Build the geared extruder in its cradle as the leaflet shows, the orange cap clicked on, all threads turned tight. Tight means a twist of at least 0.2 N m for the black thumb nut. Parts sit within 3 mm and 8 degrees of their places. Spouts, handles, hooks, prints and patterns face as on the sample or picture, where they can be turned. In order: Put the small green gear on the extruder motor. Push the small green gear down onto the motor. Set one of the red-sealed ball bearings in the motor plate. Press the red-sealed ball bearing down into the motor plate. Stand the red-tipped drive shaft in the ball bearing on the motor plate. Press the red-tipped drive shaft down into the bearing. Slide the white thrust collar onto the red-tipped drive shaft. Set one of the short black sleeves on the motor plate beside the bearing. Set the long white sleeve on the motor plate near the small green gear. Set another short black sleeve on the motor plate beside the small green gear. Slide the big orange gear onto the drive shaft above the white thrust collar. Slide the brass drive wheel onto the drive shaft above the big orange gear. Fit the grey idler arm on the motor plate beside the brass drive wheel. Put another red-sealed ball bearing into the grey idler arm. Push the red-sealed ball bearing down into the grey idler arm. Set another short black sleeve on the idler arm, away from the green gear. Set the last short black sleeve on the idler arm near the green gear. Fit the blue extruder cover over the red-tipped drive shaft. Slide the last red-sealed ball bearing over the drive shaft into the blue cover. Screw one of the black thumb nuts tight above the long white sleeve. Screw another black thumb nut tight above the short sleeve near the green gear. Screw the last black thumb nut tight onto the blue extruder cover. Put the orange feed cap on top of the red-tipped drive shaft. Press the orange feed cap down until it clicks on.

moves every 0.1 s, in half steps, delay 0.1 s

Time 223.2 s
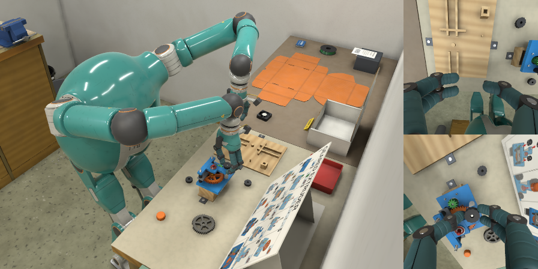C540 R521703457500600500565500424023t500481644i512519645m488523646e456637422 L532700507500600501448500414036t500527629i512475631m488474630e541637581

R500500500500436500500i500498500
R500500500500440500500
R500500500500462500500
hold
hold
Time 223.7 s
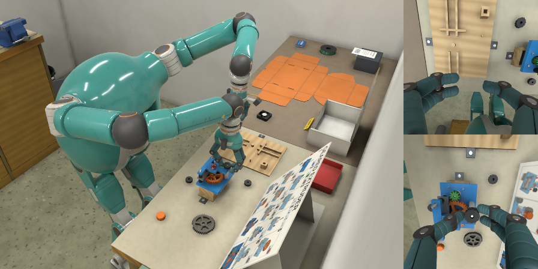C540 R521703457500600500590500456023t500481644i512519645m488523646e456639421 L532699507500600500448500414036t500527629i512475631m488474630e541637581

Ri500498499
Rt500497500i500502500m500502500
Rt500494500i500504500
Rt500492501i500506501
Rt500493501
Rt500494502
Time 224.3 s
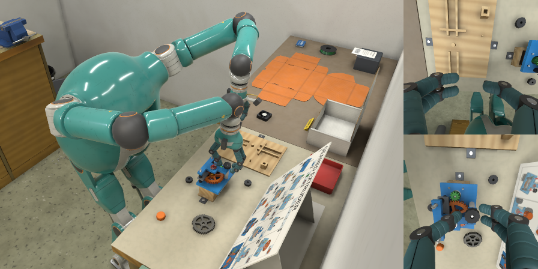C540 R521703457500600500589500455033t500475644i512524646m488525646e456639421 L532700507500600500448500414036t500527629i512475631m488474630e541637581

hold
Rt500497501
Rt500498501
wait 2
R498500499t500508500i500492500m500492500
R500498497501500498500t500513499i500489500m500488500
R500498497t500514499i500489500m500488500
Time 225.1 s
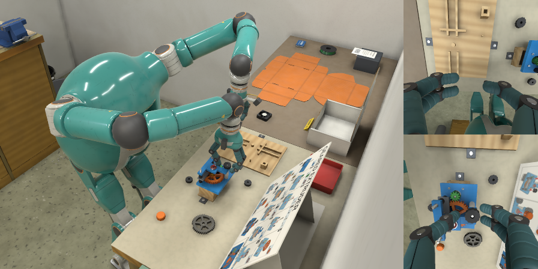C540 R521703457500600500589500455025t500477646i512519647m488520647e456639421 L532700507500600500448500414036t500527629i512475631m488474630e541637581

Rt500504498i500498499m500498499
Rt500511495i500491496m500493496
R498500499500504500500t500522488i500482492m500484492
R500498500500526500500t500520490i500483493m500485493e500490503
R500498500500550500500t500521490i500481493m500484494
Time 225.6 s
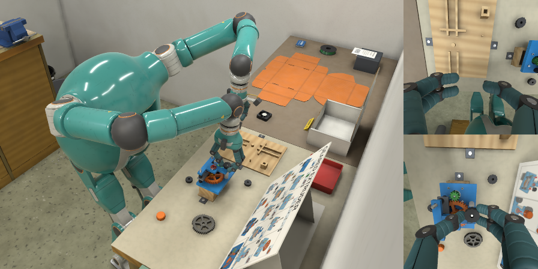C540 R521703457500600500586500448015t500484644i512517646m488515645e455638421 L532699507500600500448500414036t500527629i512475631m488474630e541637581

R500498500500564500500t500524488i500479491m500481492
R498498499499562502500t500527486i500477490m500479491e495484506
R498498499499540502500t500529484i500476489m500476489
Ri500478490m500474488
Ri500480490m500472487
